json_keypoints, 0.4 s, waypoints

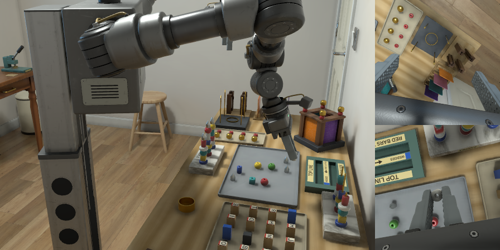R 544 -204 134, 38 -14 -91, -34 -94 0, 15. L 447 380 334, 0 0 -100, 0 100 0, 110. Camera 199 -1146 592, 6 93 -36, 100 -6 0
{"right": {"points": [498.1, -187.2, 243.8, 550.0, -187.6, 134.2, 538.2, -220.5, 134.3]}, "left": {"points": [446.9, 380.5, 453.7, 447.1, 445.4, 333.6, 447.0, 315.4, 333.7]}}

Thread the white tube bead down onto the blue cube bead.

{"right": {"points": [570.9, -277.1, 272.1, 622.3, -279.4, 162.6, 611.9, -308.4, 162.6]}, "left": {"points": [447.2, 380.2, 453.4, 447.3, 445.2, 333.4, 447.1, 315.2, 333.4]}}
